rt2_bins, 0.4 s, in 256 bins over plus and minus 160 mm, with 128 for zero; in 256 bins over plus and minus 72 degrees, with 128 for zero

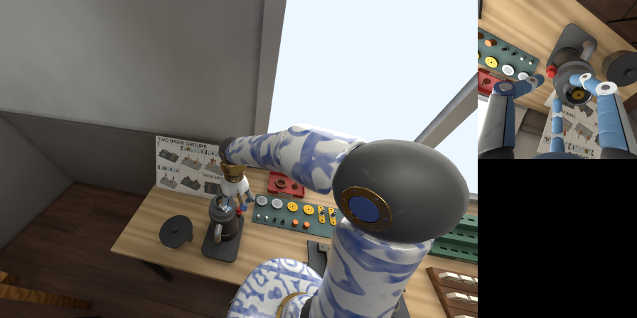R 339 260 286, 1 0 -100, -1 100 0, 48, tips 0 -32 147, 27 16 147, -27 16 147. Base. Camera 18 169 845, 68 16 -71, 23 -97 0

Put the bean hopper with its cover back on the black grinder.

0 100 195 134 128 128 128 72 128 110 128 144 137 128 113 137 128 128 128 128
